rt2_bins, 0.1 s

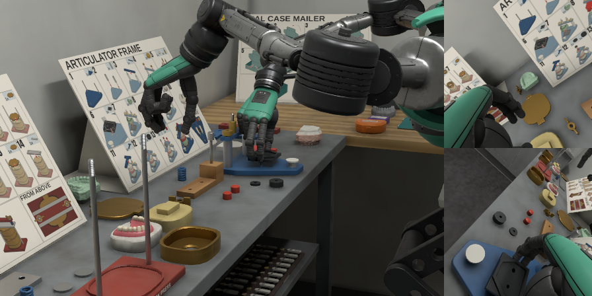R 473 -86 40, 4 -1 -100, 2 100 -1, 55, tips 15 11 124, 24 81 125, 6 82 125, -10 43 56, -22 42 51. L 525 253 174, 0 -1 -100, -100 1 0, 36, tips 15 -22 124, 24 -72 126, 6 -72 125, -10 -40 66, -22 -40 59. Base. Camera -33 1378 479, 37 -89 -27, -93 -38 -1

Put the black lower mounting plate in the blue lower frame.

0 128 127 126 128 128 128 148 128 128 128 128 128 128 128 128 128 128 128 128 128 128 128 128 128 128 128 128 128 159 128 128 128 128 128 128 128 128 128 128 128 128 128 128 128 128 128 128
